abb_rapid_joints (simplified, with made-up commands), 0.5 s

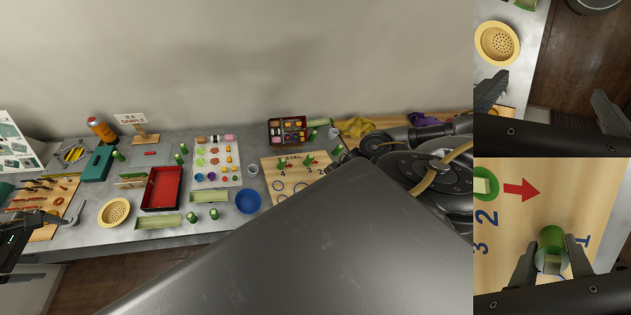R joints 75 99 -126 121 -42 -22 12, 174 -544 52, 0 0 -100, -100 -1 0, 35. L joints 121 55 -128 135 -70 4 -126, 380 359 253, 0 0 -100, -94 35 0, 110. Torso joints 877. Base. Camera 113 -35 711, 50 -28 -82, -49 -87 0
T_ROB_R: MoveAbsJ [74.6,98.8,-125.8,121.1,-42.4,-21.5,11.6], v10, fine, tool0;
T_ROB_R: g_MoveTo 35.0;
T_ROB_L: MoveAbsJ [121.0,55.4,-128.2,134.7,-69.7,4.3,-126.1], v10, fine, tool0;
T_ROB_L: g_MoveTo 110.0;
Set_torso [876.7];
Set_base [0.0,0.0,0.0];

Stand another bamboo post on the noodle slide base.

T_ROB_R: g_MoveTo 54.0;
